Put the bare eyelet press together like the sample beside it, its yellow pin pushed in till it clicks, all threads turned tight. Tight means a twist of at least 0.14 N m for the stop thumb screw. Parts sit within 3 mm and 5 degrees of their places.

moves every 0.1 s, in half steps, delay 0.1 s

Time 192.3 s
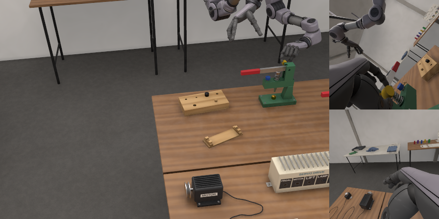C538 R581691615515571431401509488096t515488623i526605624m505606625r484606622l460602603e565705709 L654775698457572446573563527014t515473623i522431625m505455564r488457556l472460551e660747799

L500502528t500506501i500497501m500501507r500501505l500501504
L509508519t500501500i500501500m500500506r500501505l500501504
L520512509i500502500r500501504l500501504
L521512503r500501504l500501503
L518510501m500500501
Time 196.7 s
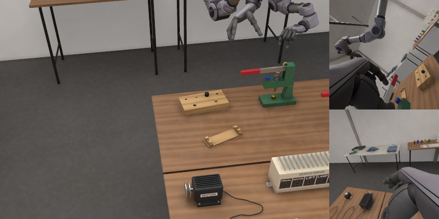C538 R581691616515571431401509488096t515488623i526605624m505606625r484606622l460602603e565705709 L656763722458572445573563527023t515480624i523427626m505457574r489460566l473462559e669748827

hold
L500500500
hold
hold
hold
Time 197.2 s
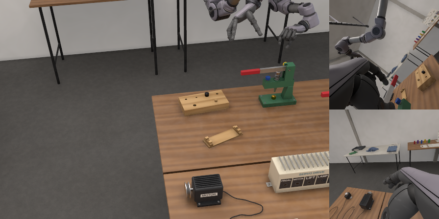C538 R581691616515571431401509488096t515488623i526605624m505606625r484606622l460602603e565705709 L656763721457572445573563526023t515480624i523427626m505457574r489460566l473462559e669748827

hold
hold
hold
hold
hold
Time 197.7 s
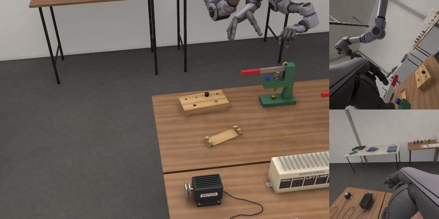C538 R581691616515571431401509488096t515488623i526605624m505606625r484606622l460602603e565705709 L656763721457572445573563526023t515480624i523427626m505457574r489460566l473462559e669748827

done
